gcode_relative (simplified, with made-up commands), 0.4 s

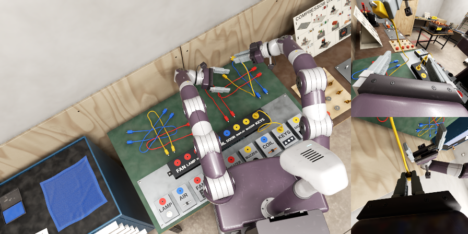R 617 -27 335, 22 86 -47, -91 35 22, 15. L 560 31 249, -22 -95 -22, -98 22 2, 94. Base. Camera -149 258 1554, 40 4 -91, -17 -98 -12

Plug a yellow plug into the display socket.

T1 G91 G1 X-22.0 Y-25.7 Z101.0 A11.5 B-9.1 C3.4 S0.0
T2 G91 G1 X15.6 Y-3.2 Z11.4 A0.2 B-0.5 C1.4 S94.0
